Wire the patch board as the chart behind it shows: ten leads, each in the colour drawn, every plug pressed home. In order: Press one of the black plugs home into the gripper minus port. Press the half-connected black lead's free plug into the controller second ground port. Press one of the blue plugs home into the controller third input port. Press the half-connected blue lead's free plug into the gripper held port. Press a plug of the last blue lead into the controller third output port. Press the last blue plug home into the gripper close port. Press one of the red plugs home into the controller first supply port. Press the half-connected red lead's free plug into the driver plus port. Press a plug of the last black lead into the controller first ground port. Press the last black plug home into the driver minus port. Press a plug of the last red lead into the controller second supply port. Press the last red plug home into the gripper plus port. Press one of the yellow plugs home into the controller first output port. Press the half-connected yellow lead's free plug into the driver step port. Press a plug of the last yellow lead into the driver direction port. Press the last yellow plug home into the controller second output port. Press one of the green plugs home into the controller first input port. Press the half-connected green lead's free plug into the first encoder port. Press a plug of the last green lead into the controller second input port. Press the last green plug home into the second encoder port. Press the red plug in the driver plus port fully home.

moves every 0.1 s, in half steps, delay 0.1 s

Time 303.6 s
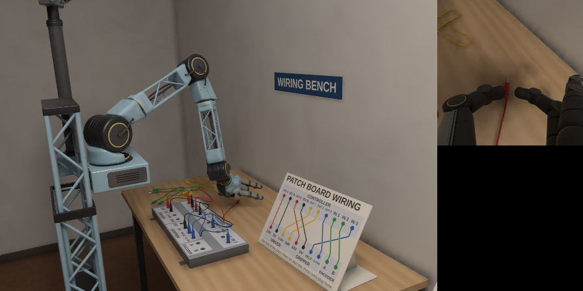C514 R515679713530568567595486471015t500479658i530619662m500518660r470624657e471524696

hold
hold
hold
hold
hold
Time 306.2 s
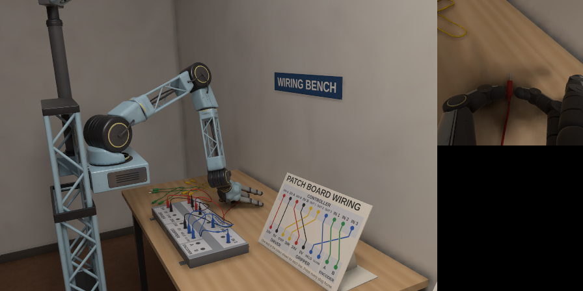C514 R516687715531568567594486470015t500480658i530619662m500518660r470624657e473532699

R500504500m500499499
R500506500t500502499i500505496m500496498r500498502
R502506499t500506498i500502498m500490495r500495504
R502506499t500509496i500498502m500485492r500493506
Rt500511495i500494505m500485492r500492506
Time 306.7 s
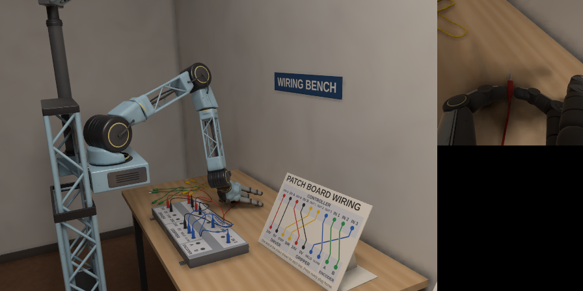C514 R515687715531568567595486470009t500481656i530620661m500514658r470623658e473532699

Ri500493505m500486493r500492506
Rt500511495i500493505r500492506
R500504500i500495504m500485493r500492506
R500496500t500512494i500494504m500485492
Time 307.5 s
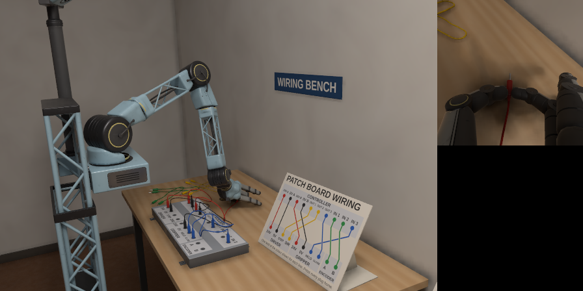C514 R516684715531568567594485470005t500484658i530606672m500512659r470611667e472529699

R500460500t500506497m500492496r500492505
R500478500r500492505
R500492500i500497502m500492496r500491504
Ri500496502r500493503
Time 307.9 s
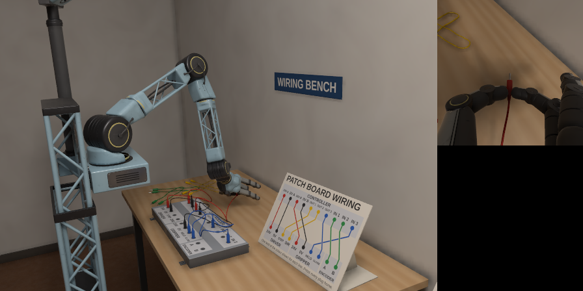C514 R516677715531568567594486470005t500484658i530607671m500512659r470601673e469521696

hold
hold
R502494499i500497501
R500484500e502484499
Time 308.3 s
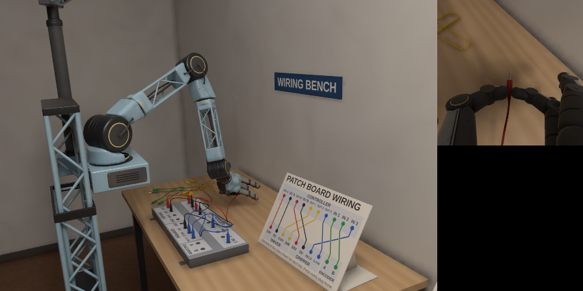C514 R516677715531568567594486470004t500484658i530602673m500512659r470595676e469521696

R500470500i500496502e503472501
R500460500i500496502e501462502
R500454500e497454499
R500446500e497448497
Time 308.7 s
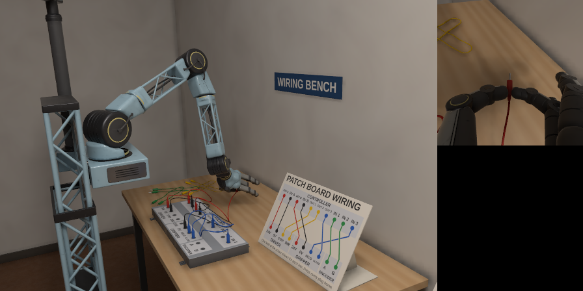C514 R516671715531568567594486470004t500484658i530598675m500512659r470595676e469515696

R500446500e497448497
R499454498i500498500e500454500
R499456498e500456500
R500458500e502458499
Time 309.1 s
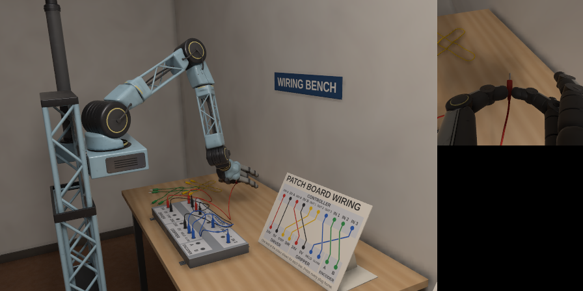C514 R516659715531568567594486470004t500484658i530595676m500512659r470595676e469502696

R500458500e502458499
R500458500e500458500
R500458500e501460502
R500456500e500458500
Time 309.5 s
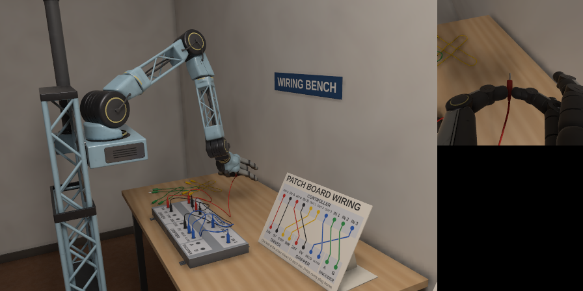C514 R516651715531568567594486470004t500484658i530594676m500512659r470595676e469495696

R500456500e500458500
R500458500e500458500
R499458498e500460500
R499458498e500460500
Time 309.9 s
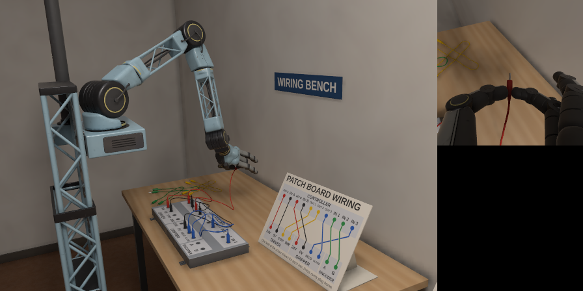C514 R516642715531568567594486470004t500484658i530594676m500512659r470595676e469486696

R500458500e502460499
R500458500e503460501
R500462500e503464503
R500472500e504474505
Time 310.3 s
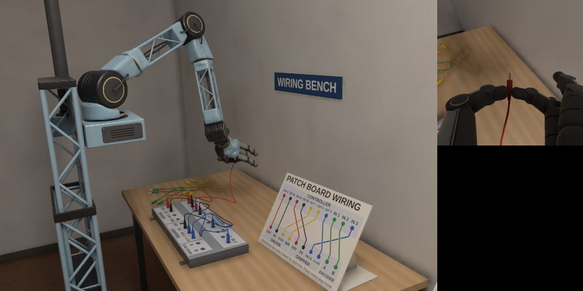C514 R516633715531568567594486470004t500484658i530594676m500512659r470595676e469477696

R500484500
hold
hold
R498496496493494503500m500490495
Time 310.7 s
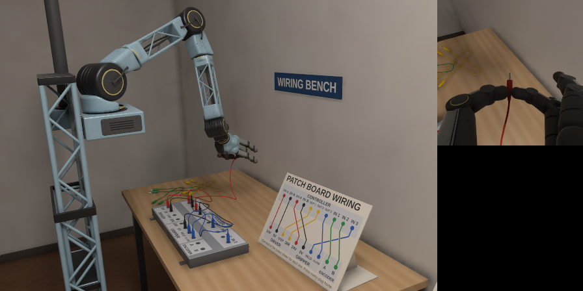C514 R516629715531568567594486470005t500484658i530594676m500512659r470595676e469474696

R494496492481488506500t500507496m500488493
R487496486466482508500t500509495m500486492
R480496480456476508500t500510494m500484490
R480494480451474508500t500512493m500482489
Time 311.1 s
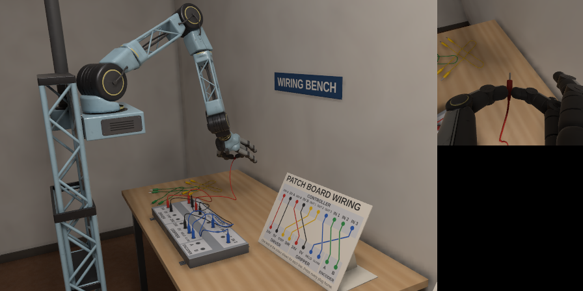C514 R514629713523577560597486480004t500484658i530595676m500512659r470595676e466468696

R482494479452474505500t500514491m500480486
R485496480455474502500t500516490m500477484
R486498482459474500500t500517489m500475483e462478512
R485498487460474498500t500517488e441498539
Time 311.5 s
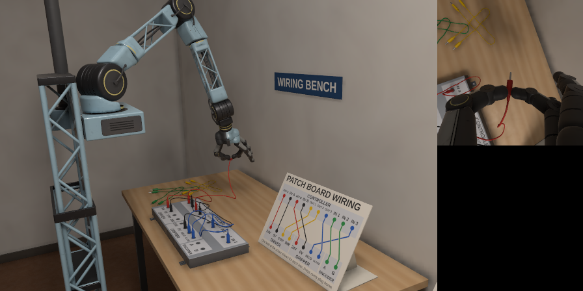C514 R510629708511593535599487503004t500484658i530595676m500511659r470595676e458459695

R485500487462474497500t500519488m500475483e427510553
R484500487461472495500e416522563
R482500484460470493500e410528565
R481500482458466490500e406532565
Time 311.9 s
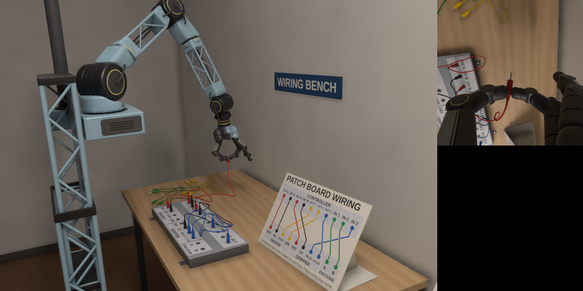C514 R506629705508599511596489525003t500484659i530595676m500511659r470595676e445460705

R479502481455460487500e401538563
R474504481454456485500e390546563
R472504481455450482500e380552561
R471504482456444480500e375556554
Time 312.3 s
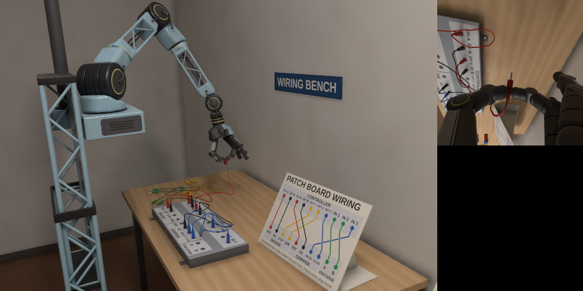C514 R502630700519596482582495557003t500484659i530595676m500511659r470595676e422469719

R471504482459438481500
R471506482464434483500
R471506482470432487500
R469506479477430492500
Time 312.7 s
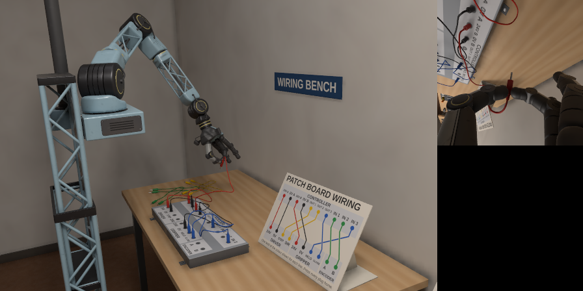C514 R496631696542586472548506587003t500484660i530595676m500511659r470595676e400478726

R475506472484428503500
R480506469491428510500
R489504470498436516500t500519486m500475484e606444463
R494502472502448519500e610452461
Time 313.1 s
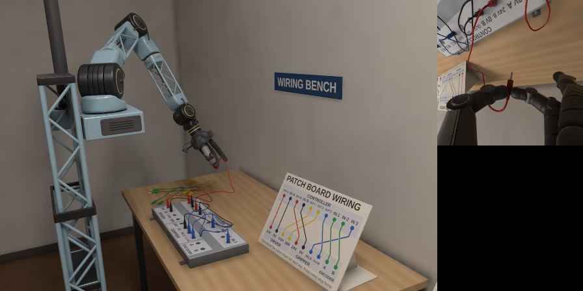C514 R492632692551585485505515599003t500484660i530595676m500511659r470595676e404473724

R497502473504456520500e611460459
R501502467508460518500e612470456
R504504459512464519500e610484457
R504502455515466520500e610492457
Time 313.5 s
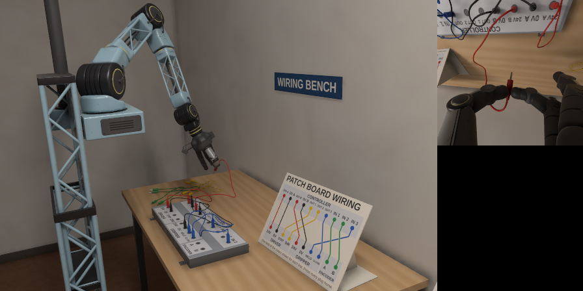C514 R491632687542591504468511594003t500484660i530595676m500511659r470595676e425465716

R502502454517466519500e616496450
R503502451518468516500e624502440
R505504446522470515500
R504504444523470514500
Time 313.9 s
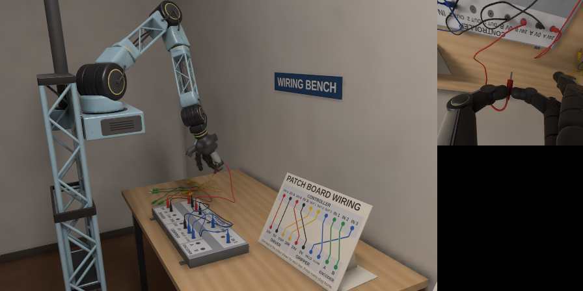C514 R491633678528593523445496584003t500484660i530595676m500511659r470595676e447465707

R503504442523470514500
R497506438524468511500
R489508429529466507500
R480508424532462504500
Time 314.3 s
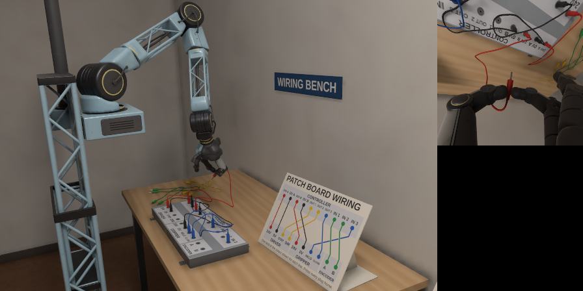C514 R490633667513590542429479567003t500484660i530595676m500511659r470595676e472470692

R471508423535460500500
R451512423534454492500
R434516424532450484500
R423528433530452478500e576622430
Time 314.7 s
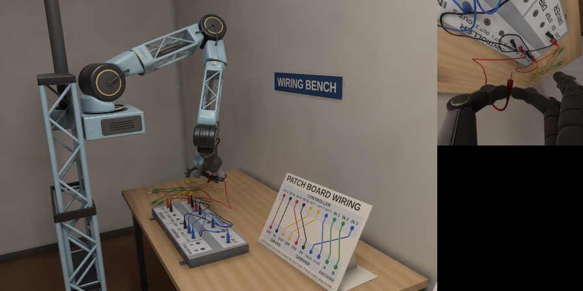C514 R483635652499577563413468537003t500484660i530595676m500511659r470595676e495487674

R415546445524456474500
R409564457519460472500
R415580474515470474500
R423594488508480477500t500519485m500476485e515640469
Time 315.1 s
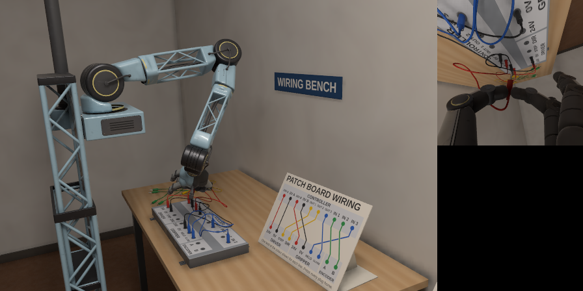C514 R463645641489566574401485498003t500484660i530595676m500511659r470595676e509521659

R439590500502490480500e500620491
R454572505497496484500e494588501
R474550505495498489500e492554501
R489532500
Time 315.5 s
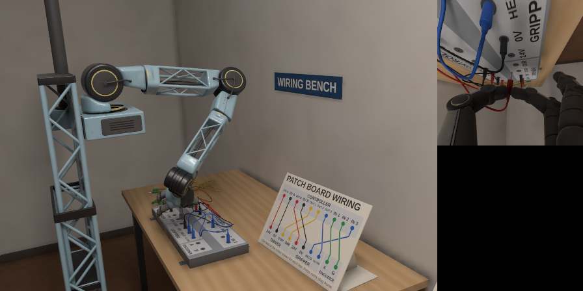C514 R452661641492566575400498491003t500484660i530595676m500511659r470595676e509539657

R500514500
Rt500517487i500498501m500479488r500498501
Rt500514489i500495502m500485492r500495502
Rt500511491i500496502m500489495r500496502
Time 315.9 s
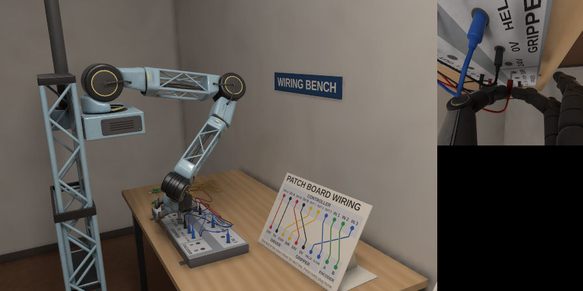C514 R451666641493567574400500491003t500484660i530594676m500511659r470594676e509543657

Ri500499501r500499501
Rt500510492i500502500r500502499
hold
Rt500509494i500502499m500486492r500502499
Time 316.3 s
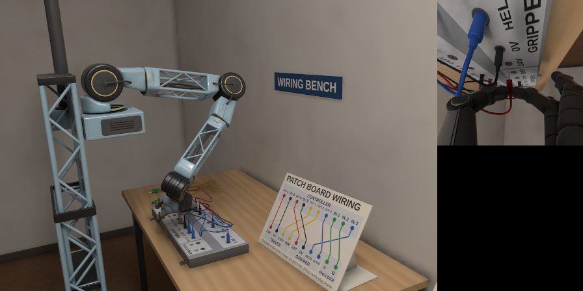C514 R451665641493567574400500491004t500486657i530593677m500513662r470592677e509542658

hold
hold
R499500498501500502500
R501502497504500505500
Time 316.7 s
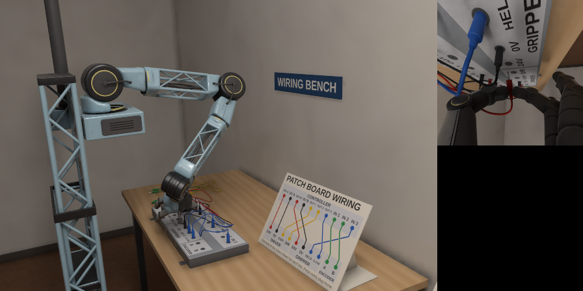C514 R451665641493567574400499491004t500486657i530594677m500513662r470594677e509542658

R503502497507500506500t500508496m500485491
R504502498508500508500
R504504498508500508500
R501504497507500506500
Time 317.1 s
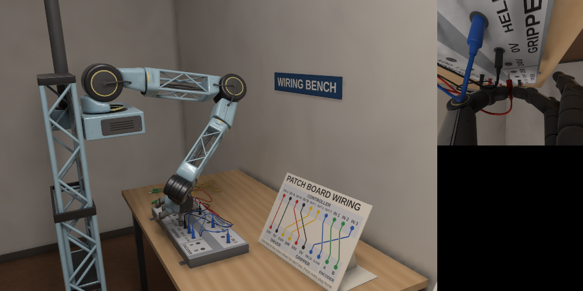C514 R452666641490563577401495491004t500486657i530594676m500513662r470594677e509544655

R503506497507500506500
R503506497505500507500
R504508498505500507500
R502508499505500507500
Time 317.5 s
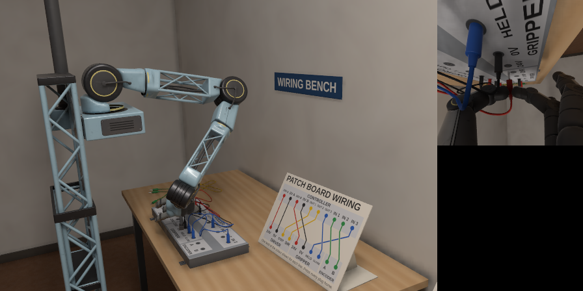C514 R452667640487559580401491491004t500486658i530594676m500513662r470594677e510546652

R501510497504500505500
R501510497
R500510500
R498510501
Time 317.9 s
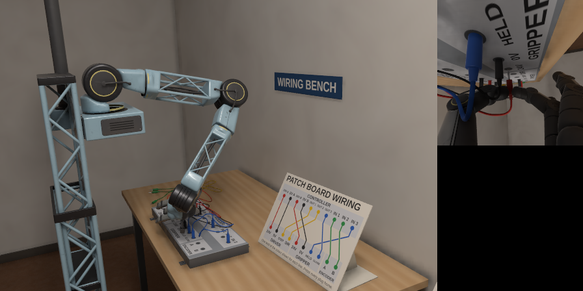C514 R452669640485557581401489490004t500486658i530594676m500513662r470594677e510549650

R500512500
R500512500
R500508500
hold
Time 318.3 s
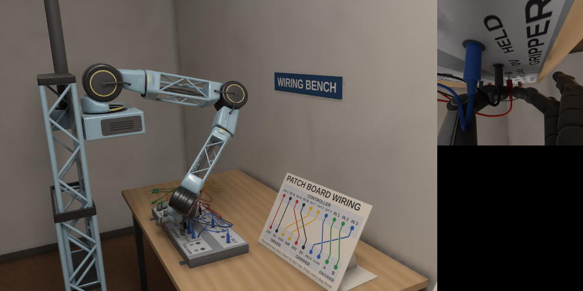C514 R452671640486557581401489490004t500486658i530594676m500513662r470594677e510550650

Rt500510495m500482489r500501500
Rt500512494m500480487
Rt500513492m500477484
R500502500t500517490i500501500m500472480
R500506500t500519488m500469477
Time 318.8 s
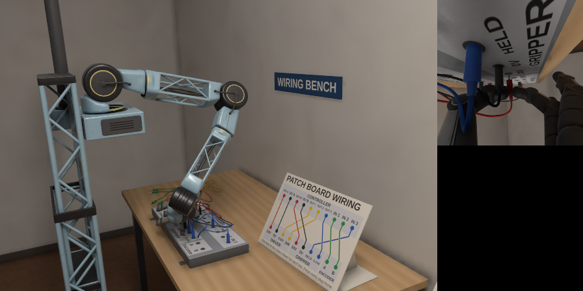C514 R452671640486557581401489490004t500486658i530594676m500513662r470595676e510551650

R500508500
R500510500
R498510501t500517489i500502499m500471478r500502499
R498504501t500508494i500512493m500482487r500513493
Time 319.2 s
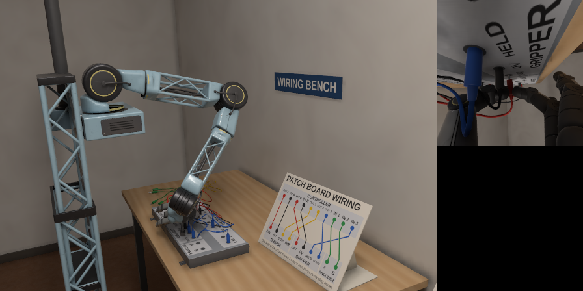C514 R453673640486557581401489490004t500487658i530595676m500514662r470595676e510551649

Rt500497499i500517491m500497495r500519489
R498500501501500497500t500493501i500526483m500505498r500525483
R497500503502500495500t500493500i500516489m500506498r500516489
R498500505501500493500t500493500r500512491
